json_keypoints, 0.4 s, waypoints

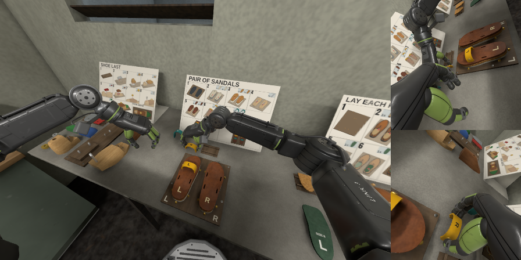R 504 57 926, 1 1 -100, 34 94 2, 50, tips 15 14 125, 24 80 125, 7 79 125, -10 41 65, -21 39 59. L 410 219 1030, 0 0 -100, -20 98 0, 45, tips 15 -17 125, 24 -76 125, 6 -77 125, -10 -40 66, -21 -39 60. Base. Head 4 42. Camera 106 8 1398, 73 6 -68, 8 -100 0
{"right": {"points": [502.6, 55.2, 1046.4, 491.8, 23.8, 925.9, 515.9, 89.8, 927.0], "thumb": [15.0, 14.4, 124.6], "index": [23.5, 79.7, 125.5], "middle": [6.5, 79.5, 125.2], "ring": [-9.6, 40.7, 64.5], "little": [-21.4, 39.2, 58.6]}, "left": {"points": [409.8, 219.2, 1149.9, 403.7, 250.5, 1029.8, 416.8, 187.2, 1030.0], "thumb": [15.0, -16.9, 124.8], "index": [24.0, -76.3, 124.9], "middle": [6.3, -76.8, 124.8], "ring": [-9.6, -40.1, 65.9], "little": [-21.4, -38.8, 59.8]}, "base": [0.0, 0.0, 0.000], "head": [0.076, 0.741]}

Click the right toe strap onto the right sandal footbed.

{"right": {"points": [501.7, 55.2, 1054.3, 493.4, 31.4, 933.9, 511.9, 82.0, 934.7], "thumb": [16.1, 26.8, 122.6], "index": [23.6, 72.7, 124.5], "middle": [6.5, 73.4, 124.3], "ring": [-9.5, 40.7, 60.4], "little": [-20.5, 39.8, 54.7]}, "left": {"points": [410.4, 219.3, 1149.6, 404.2, 250.6, 1029.5, 417.3, 187.3, 1029.7], "thumb": [15.1, -17.0, 124.8], "index": [24.0, -76.4, 124.9], "ring": [-9.6, -40.0, 65.8], "little": [-21.1, -39.5, 59.5]}, "base": [0.1, 0.1, 0.000]}
